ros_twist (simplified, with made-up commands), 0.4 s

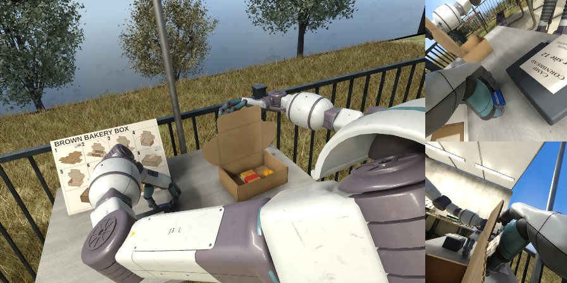R 848 12 225, -18 81 -56, 8 58 81, 119, tips 21 -14 152, 30 129 154, 6 130 154. L 763 377 23, -1 1 -100, 20 98 0, 45, tips 21 -25 153, 30 -90 154, 6 -90 154. Base. Camera -52 454 722, 82 -30 -49, -40 -91 -10

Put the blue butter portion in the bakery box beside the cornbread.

right_twist: {linear: {x: 0.000, y: 0.000, z: 0.000}, angular: {x: 0.00, y: 0.00, z: 0.00}}
right_gripper: {position: 0.119}
right_thumb: {thumb_x: 0.000, thumb_y: 0.000, thumb_z: 0.000}
right_index: {index_x: 0.000, index_y: 0.000, index_z: 0.000}
right_middle: {middle_x: 0.000, middle_y: 0.000, middle_z: 0.000}
left_twist: {linear: {x: 0.000, y: 0.000, z: 0.025}, angular: {x: 0.00, y: 0.00, z: 0.00}}
left_gripper: {position: 0.030}
left_thumb: {thumb_x: 0.000, thumb_y: 0.000, thumb_z: 0.000}
left_index: {index_x: 0.000, index_y: 0.004, index_z: 0.001}
left_middle: {middle_x: 0.000, middle_y: 0.003, middle_z: 0.000}
cmd_vel: {linear: {x: 0.000, y: 0.000}, angular: {z: 0.000}}
